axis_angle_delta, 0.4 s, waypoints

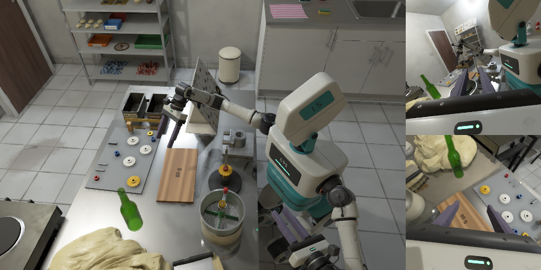R 567 -366 227, 57 24 -79, 25 -96 -11, 85. L 361 230 328, -5 -100 -7, -98 6 -18, 32. Base. Camera 781 549 1210, -29 -63 -72, -90 44 -3

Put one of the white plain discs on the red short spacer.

right position: 5.5 -4.0 -1.3; rotation: -0.03 0.11 -0.99 25.4
left position: 0.0 0.0 0.0; rotation: -0.08 -0.21 0.97 0.1
base: 0.0 0.0 0.0
